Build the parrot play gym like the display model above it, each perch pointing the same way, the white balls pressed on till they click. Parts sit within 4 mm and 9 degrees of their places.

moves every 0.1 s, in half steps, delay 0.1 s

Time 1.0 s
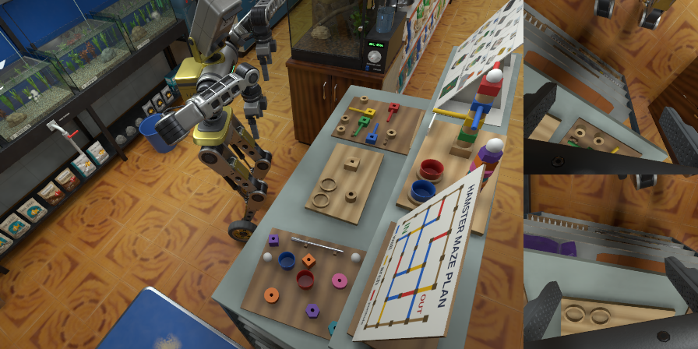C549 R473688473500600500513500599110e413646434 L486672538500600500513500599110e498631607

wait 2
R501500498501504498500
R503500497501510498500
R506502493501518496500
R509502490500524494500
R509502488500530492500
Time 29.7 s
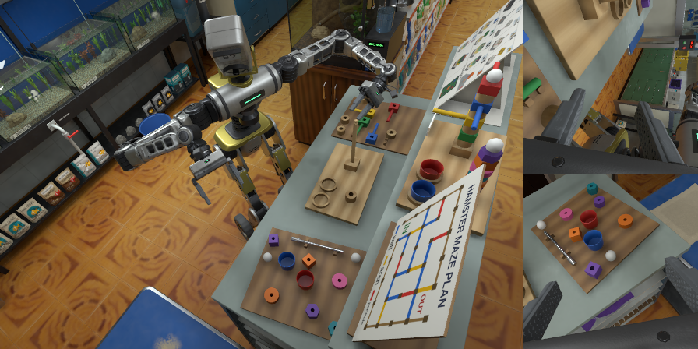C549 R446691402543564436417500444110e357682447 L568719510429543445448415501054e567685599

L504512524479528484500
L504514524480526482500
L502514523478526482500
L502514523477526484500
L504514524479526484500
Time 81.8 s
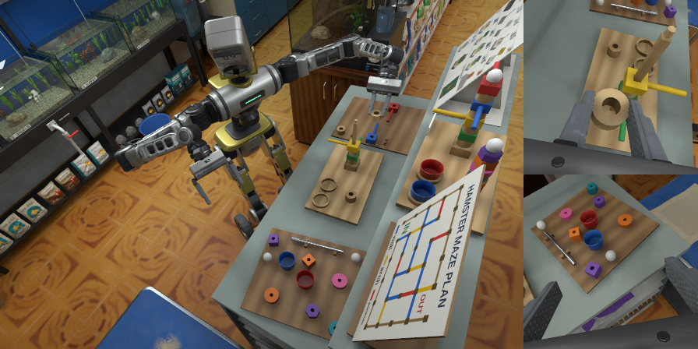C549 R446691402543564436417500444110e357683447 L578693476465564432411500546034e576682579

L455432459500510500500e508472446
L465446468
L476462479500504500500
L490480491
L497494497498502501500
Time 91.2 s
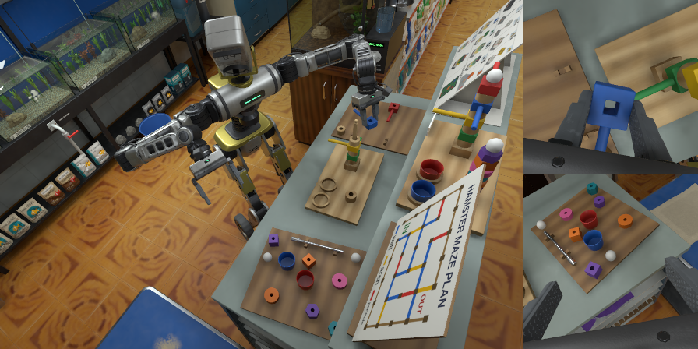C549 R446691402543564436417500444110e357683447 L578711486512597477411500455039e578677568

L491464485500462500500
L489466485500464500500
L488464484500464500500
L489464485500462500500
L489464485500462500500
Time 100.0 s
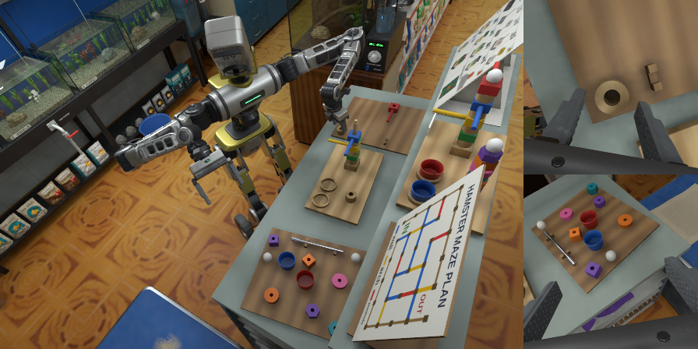C549 R446691402543564436417500444110e357683447 L556742517522597512548500412053e577674573

L504518501
L502506501501500498500
hold
L500500500500500500460
L500500500500500500460
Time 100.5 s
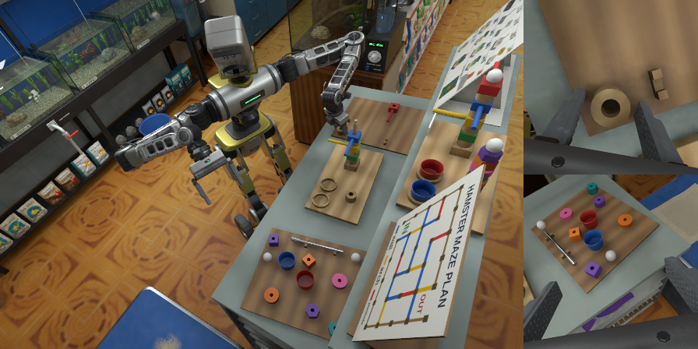C549 R446691402543564436417500444110e357683447 L557746517523596512548500412053e577677572

L500500500500500500463
hold
hold
hold
L501474498
L500446494500504500500
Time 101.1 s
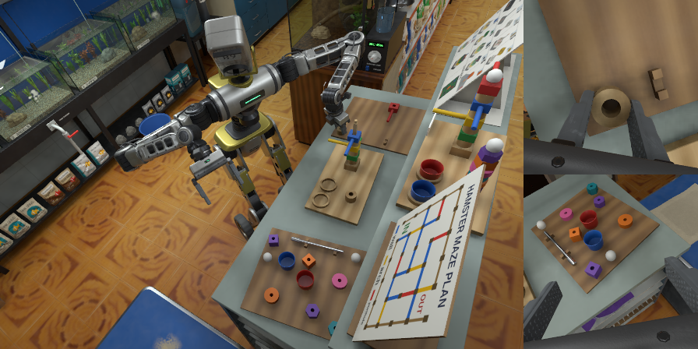C549 R446691402543564436417500444110e357683447 L557746517523597513548500412036e577677572

L499424481500514500500
L499412465500522500500
L500404452500528500500e493450469
L500402446500532500500
L498404444500532500500
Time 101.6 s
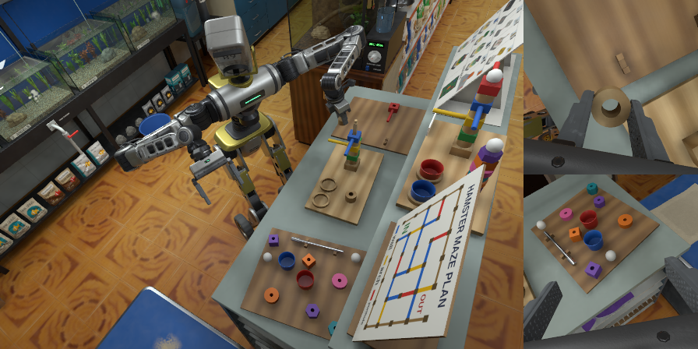C549 R446691402543564436417500444110e357683447 L557723509525597508531500405036e576669570

L499406442500532500500
L500410438500534500500
L499412434500534500500
L498416427500534500500e478454449
L497420423500534500500
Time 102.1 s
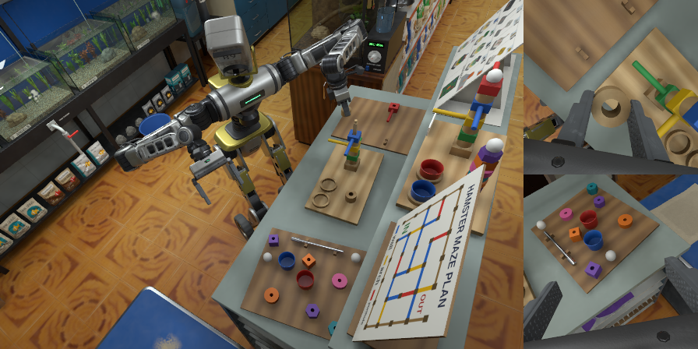C549 R446691402543564436417500444110e357683447 L557698492526597500501500400036e573657558

L496426418498532499500
L496434418498530499500
L497450433499526498500
L498466454499518498500e477476469
L500482477498510499500e485482488
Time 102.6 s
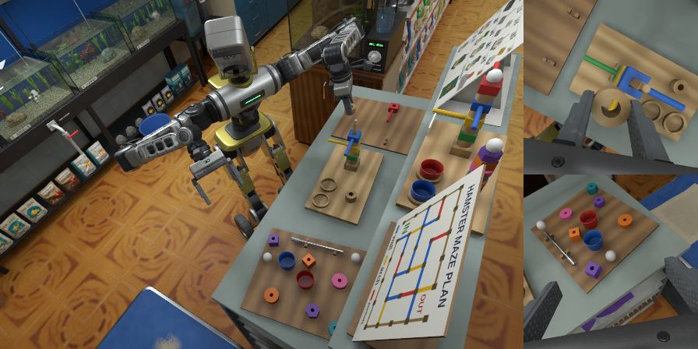C549 R446691401543564436417500444110e357683447 L556681473525597493474500404036e566647543

hold
L502502499500500500500
hold
L501500498
L506502485
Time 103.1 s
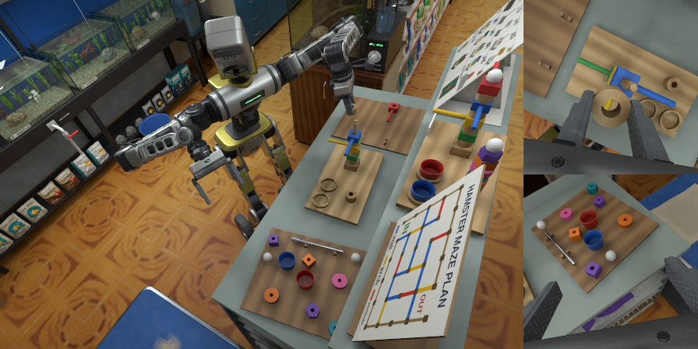C549 R446691402543564436417500444110e357683447 L556680471525596492471500404036e564645541

L512506470
L514508462
L513506466
L509510482
L503514495
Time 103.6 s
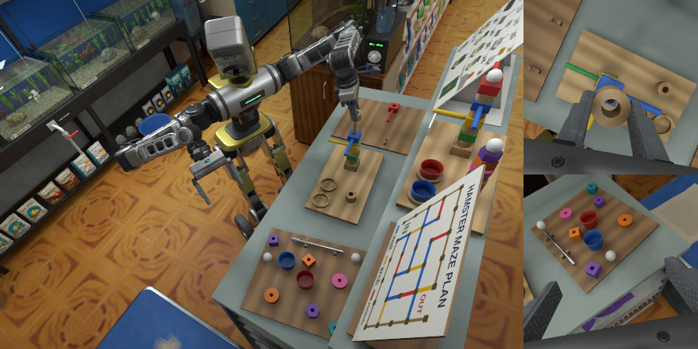C549 R446691402543564436417500444110e357683447 L559681463525597493471500404036e563646535

L500518500
L499518502
L500518500
L500516500
L500516500
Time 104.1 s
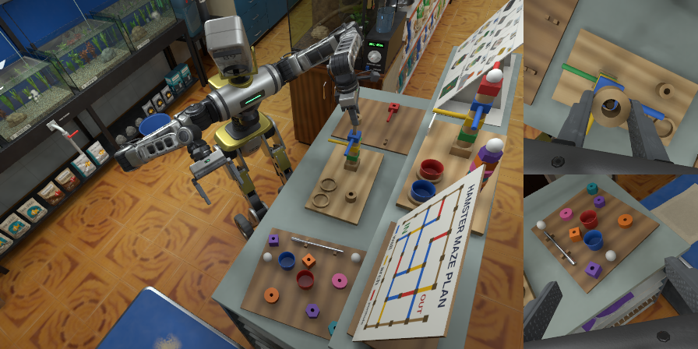C549 R446691402543564436417500444110e357683447 L559686463525596492471500404036e564648535

L499514502
L500510500
L500504500
L500500500
hold
L500502500
L500522500
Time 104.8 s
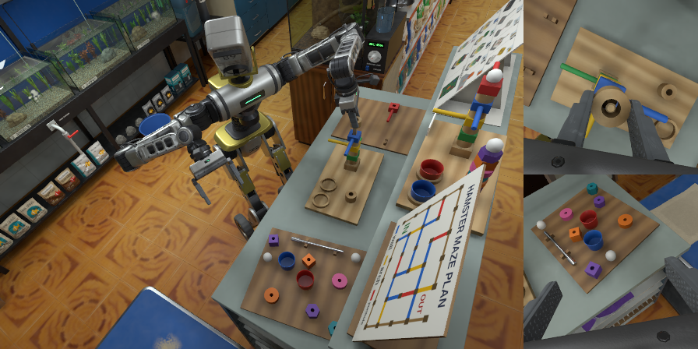C549 R446691402543564436417500444110e357683447 L559688463525596492471500404036e565649535

L499544502
L501550502
L500542500
L500524500
L500508500
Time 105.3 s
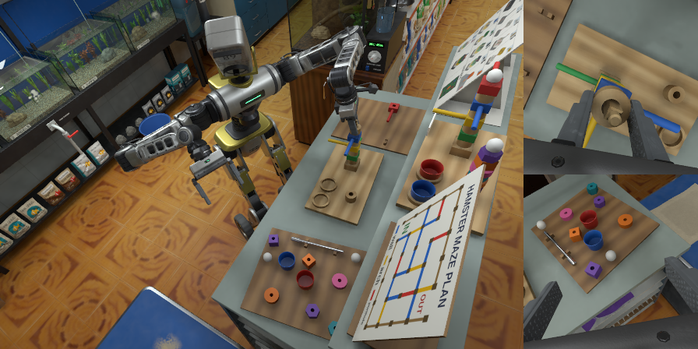C549 R446691402543564436417500444110e357683447 L559698463525596492471500404036e567653536

hold
hold
L500500500500500500518
hold
hold
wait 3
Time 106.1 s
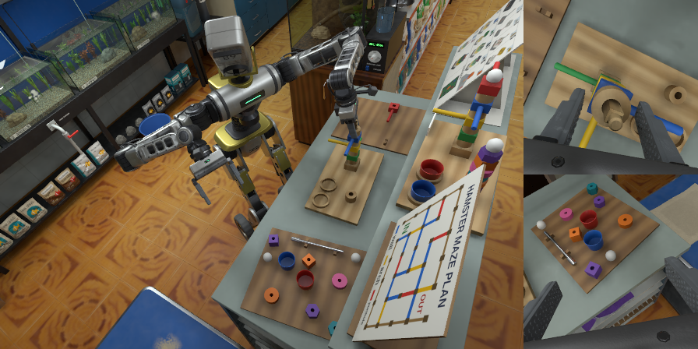C549 R446691402543564436417500444110e357683447 L559699463525596492471500404054e567653536

L499496502
L493476502
L486454505500498500500
L481448518500494500500
L476460537500490500500e492474523
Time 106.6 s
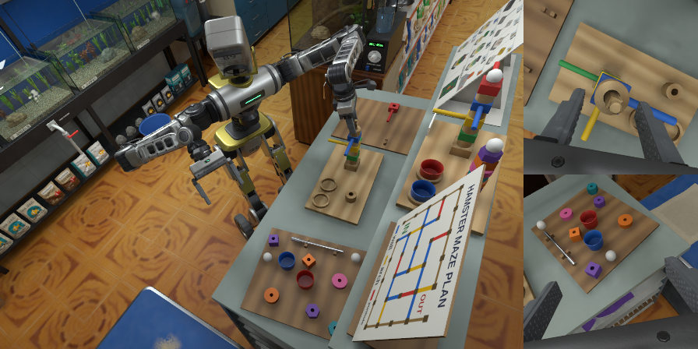C549 R446691402543564436417500444110e357683447 L557692464525596493473500404054e566651536

L473488563500482500500
L471516588500472500500
L474530601502468501500
L479534604502466501500
L493538599500464500500
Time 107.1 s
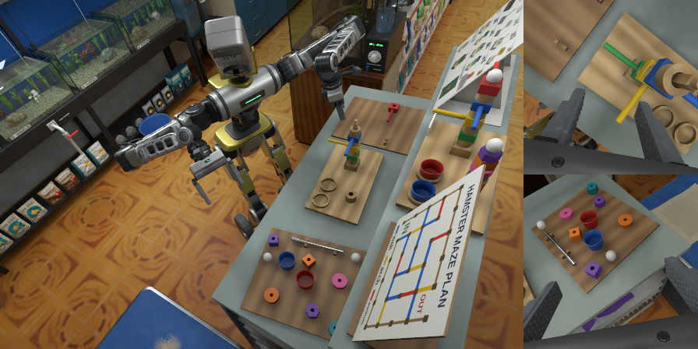C549 R446691402543564436417500444110e357683447 L550693485527596498494500400054e568649547

L512542596500462500500
L538544586501462502500e519540577
L559544575501462502500e517548579
L575542563502464501500
L585542555502466501500
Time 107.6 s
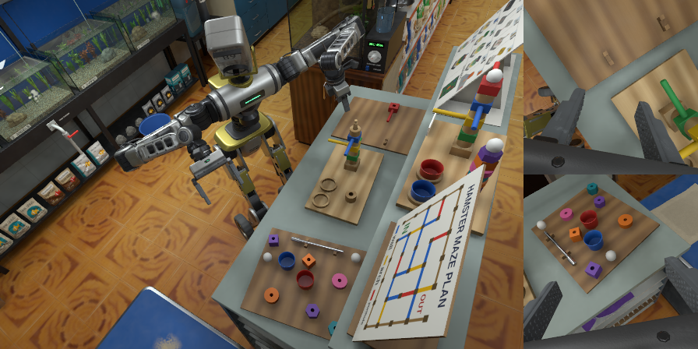C549 R446691402543564436417500444110e357683447 L558704508525597507528499404054e573658568

L590542550500468500500
L591540548501468498500
L591540548501468498500
L591540548500468500500
L591540548500468500500
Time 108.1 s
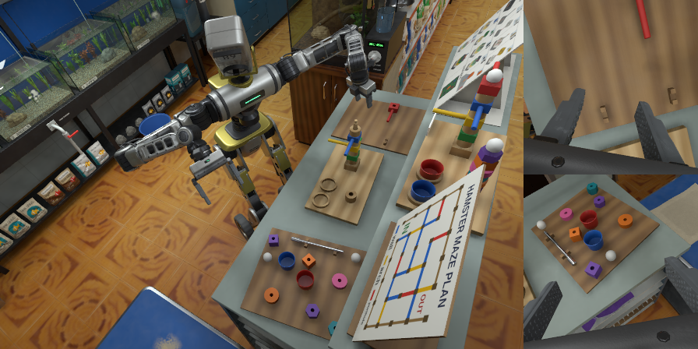C549 R446691402543564436417500444110e357683447 L582715522521597514556500417054e574674584

L591540546501468498500
L589540546501470498500
L589540546501470498500
L591538546501468498500
L588536544501470498500
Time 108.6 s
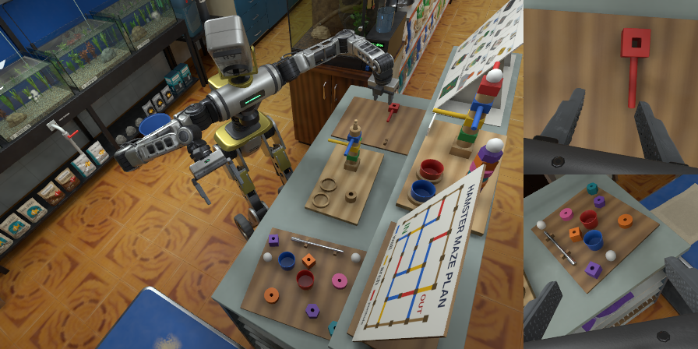C549 R446691402543564436417500444110e357683447 L606727535516597520578500437054e572682591

L570530535500476500500
L548520523501484498500
L527510509501492498500
hold
hold
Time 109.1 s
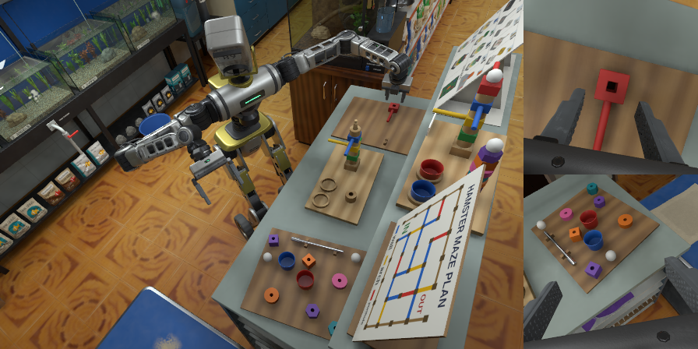C549 R446691402543564436417500444110e357683447 L619733542512597523587501451054e573682589

hold
hold
L503516503
L504532507498500499500
L506544510
L506546508
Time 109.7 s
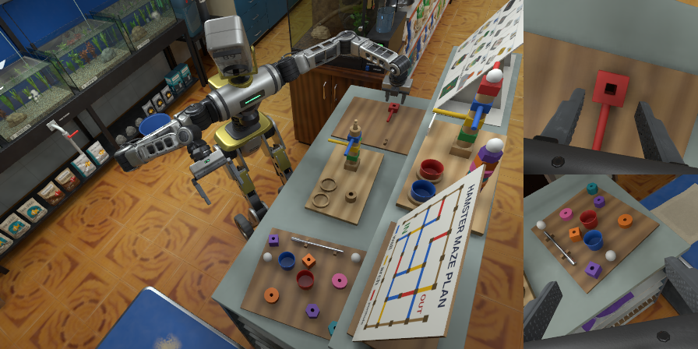C549 R446691402543564436417500444110e357683447 L620736543513597523587500451054e572683590

L506542508
L504534507
L503518505
hold
hold
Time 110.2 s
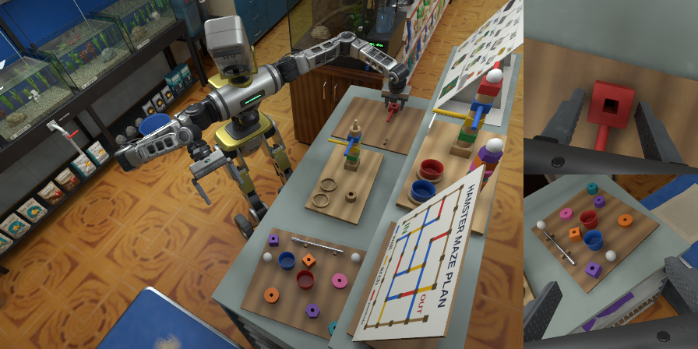C549 R446691402543564436417500444110e357683447 L621745545513597522587500451054e572684590

L500500500500500500460
L500500500500500500460
L500500500500500500461
hold
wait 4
L497474497500504500500
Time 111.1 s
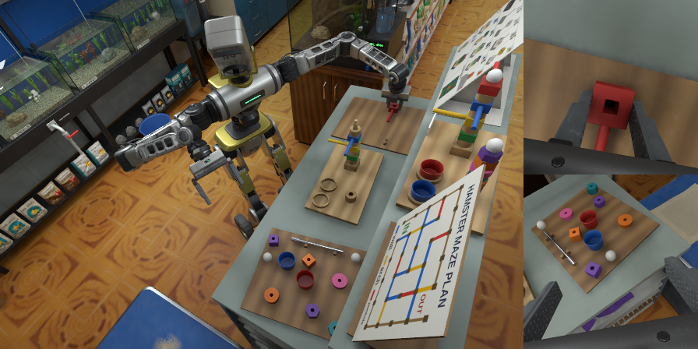C549 R446691402543564436417500444110e357683447 L621745545513597522587500451039e572684590

L494450492500508500500
L488446482500520500500
L482458475501532498500
L479468470501538498500
L477472469500538500500
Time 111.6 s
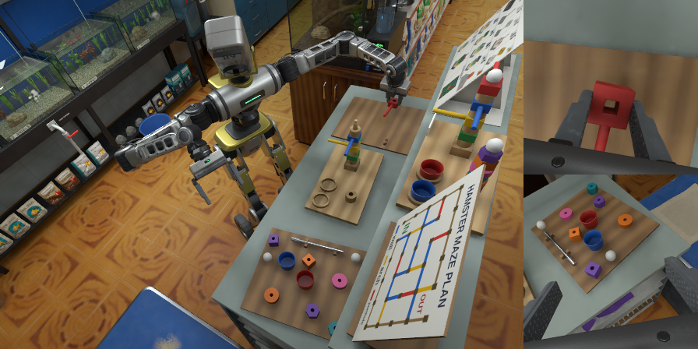C549 R446691402543564436417500444110e357683447 L618735540518596519577499436039e572684591

L476474467499538502500
L476476467500538500500
L478476467500538500500
L478474467500538500500
L478474467500538500500
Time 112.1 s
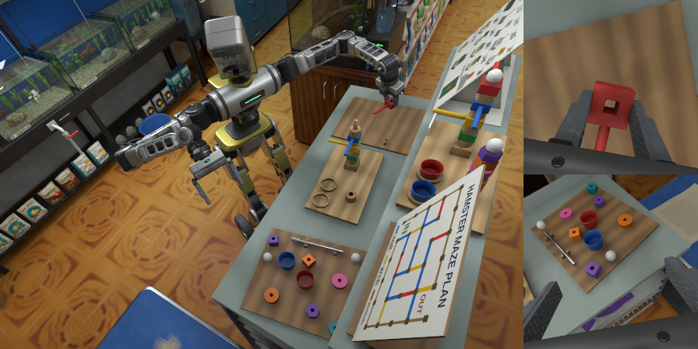C549 R446691402543564436417500444110e357683447 L612728532523597512549499413039e572683591

L477474469500538500500
L475476469500538500500
L476476467500538500500
L476476467500538500500
L478476467500538500500
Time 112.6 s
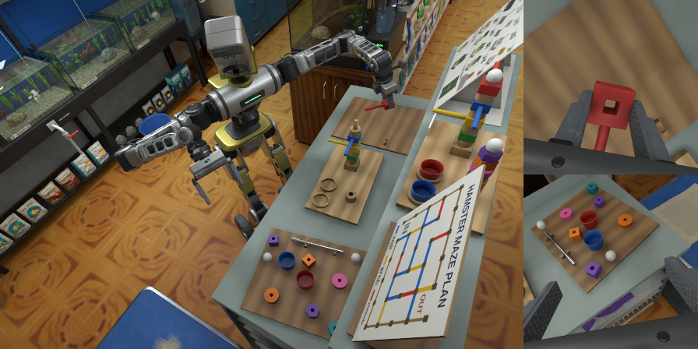C549 R446691402543564436417500444110e357683447 L605721523526596503515499401039e572682589

L476474467500538500500e503484488
L476474467500538500500e503482488
L475474469500538500500e503486488
L475476469500538500500e503488488
L474476466500538500500e503486488
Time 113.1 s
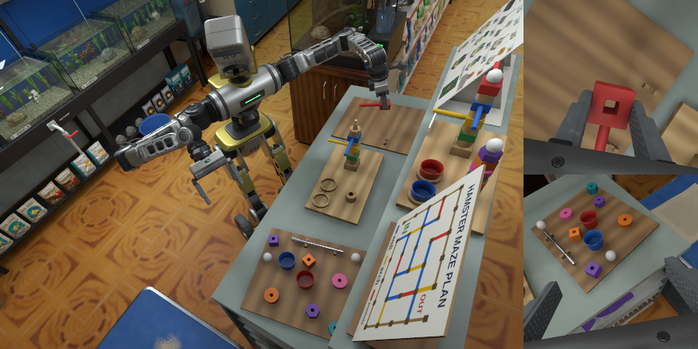C549 R446691402543564436417500444110e357683447 L599714514526596494480500402039e573678587

L476476467500538500500
L475476469500538500500
L475474469499538502500
L474474466500538500500
L474474466500538500500
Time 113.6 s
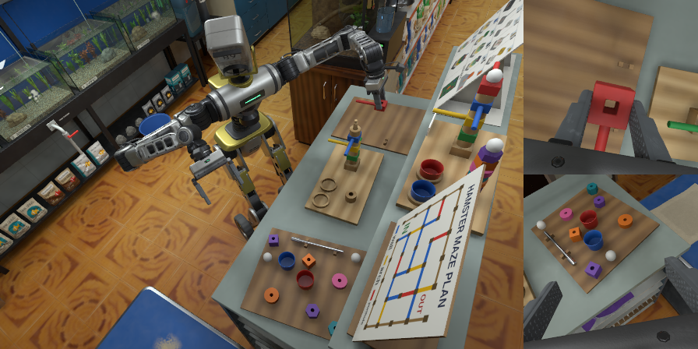C549 R446691402543564436417500444110e357683447 L592707505522596486446500416039e574674583

L473476468500538500500
L475476469500538500500
L473476468500538500500
L473476468500538500500
L473474468500538500500e499478479
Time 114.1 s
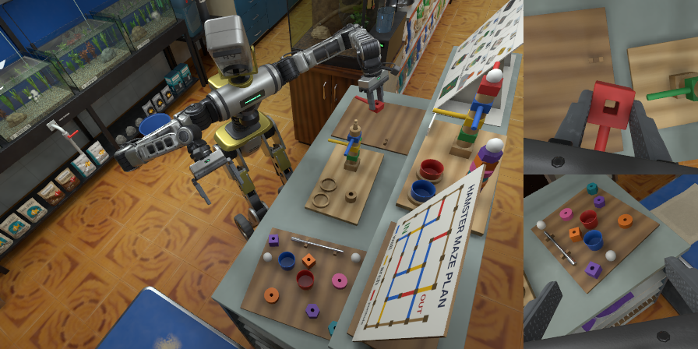C549 R446691402543564436417500444110e357683447 L585701496516596479420500440039e575670577

L473474468500538500500
L473474468500538500500
L473476470500538500500
L473476470500538500500
L473476470500538500500
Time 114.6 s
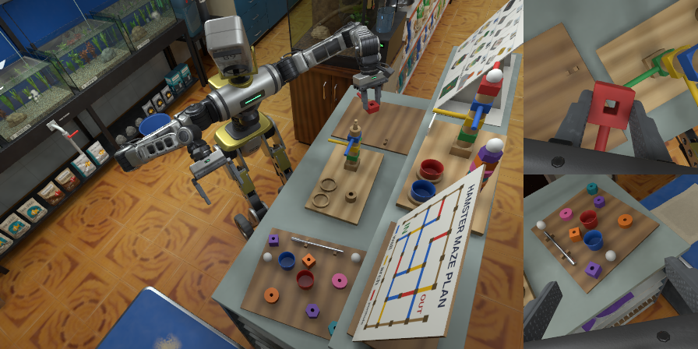C549 R446691402543564436417500444110e357683447 L578694488508596475404500472039e575665570

L473474468500538500500
L473474470500538500500
L473474470500538500500
L473476470500538500500
L473476470500538500500e493478465
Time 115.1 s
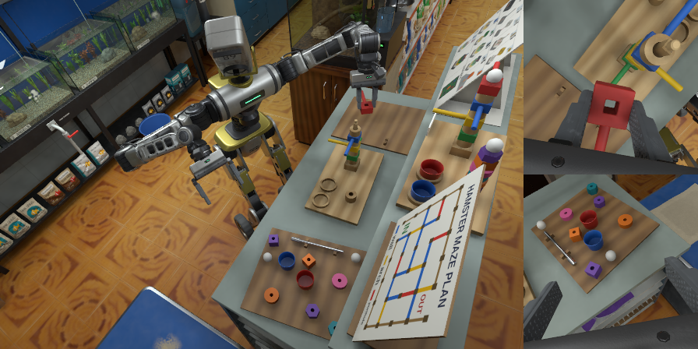C549 R446691402543564436417500444110e357683447 L570687480499597474400501508039e575661562

L473476470500538500500
L473474470498536499500
L474476473500536500500
L479480478500530500500
L486486484500522500500
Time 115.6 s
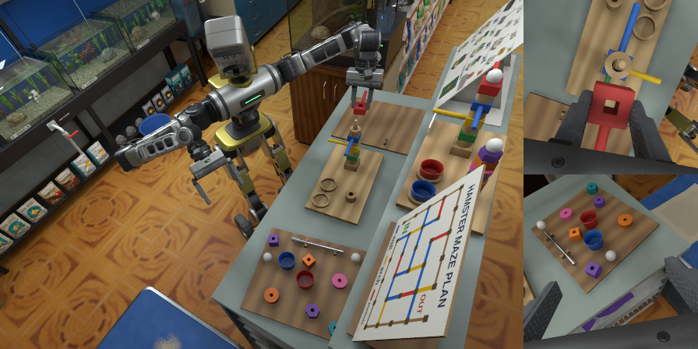C549 R446691402543564436417500444110e357683447 L563680472490597476409501541039e573657552

L492492492
L497498497500504500500
hold
hold
L494502484
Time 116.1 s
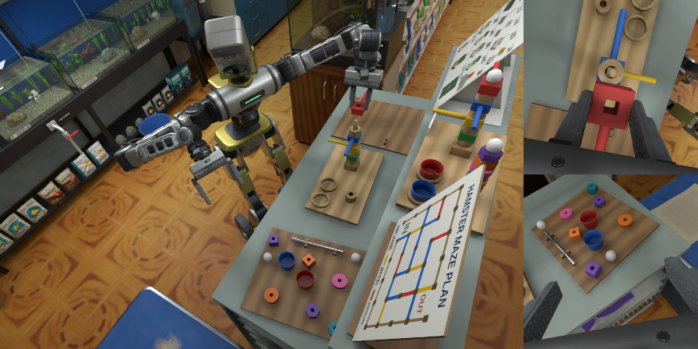C549 R446691402543564436417500444110e357683447 L562679470488597477412501548039e572656549

L487504470
L484506465502498501500
L487506472
L492512483
L497516495
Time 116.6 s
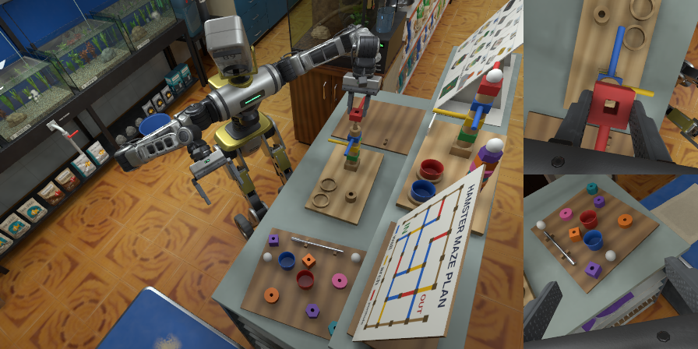C549 R446691402543564436417500444110e357683447 L559680463488597478412500547039e570655543

L500520500
L502520501
L502520501
L501518502
L499520502
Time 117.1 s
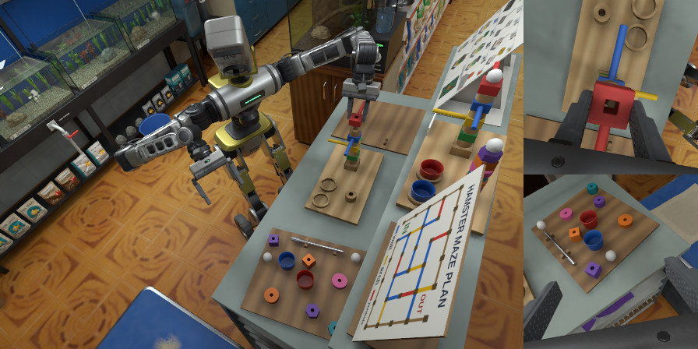C549 R446691402543564436417500444110e357683447 L559686463488597477412500547039e571657543

L500524500
L500526500
L499524502
L499514502
hold
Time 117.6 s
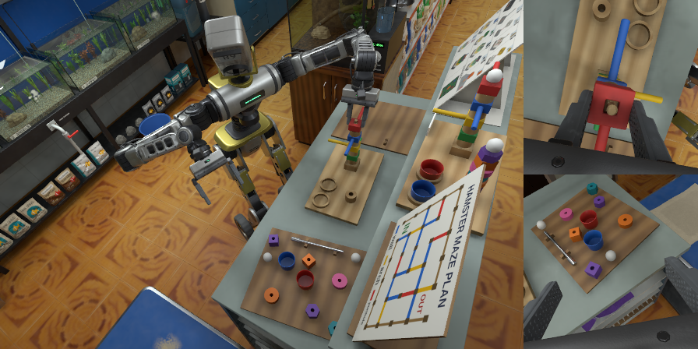C549 R446691402543564436417500444110e357683447 L559692464488597477412500547039e573660544

hold
R500478500 L500502500500500500517
R500454500 L502498501
R502430501 L505478505e495486503
R500414500 L507454512e492478506
